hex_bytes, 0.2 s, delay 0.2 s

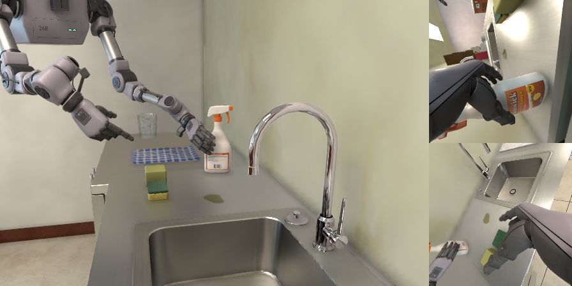R -282 212 998, 50 46 73, 51 53 -68, 71, tips 15 -12 123, 26 103 125, 5 43 74, -11 40 66, -27 38 60. L -11 355 1308, 84 53 -14, 18 -1 98, 83, tips 15 2 124, 25 -96 126, 5 -96 125, -15 -96 122, -38 -95 107. Base. Camera 458, 0 25 97, 100 0 0

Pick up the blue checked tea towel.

8008008008008008004538008008008008008008008008008008008008008008007E48086A88008008000007FF8257F38017DC7F38007D28007FF7DE8007FE7DD7F1800800800
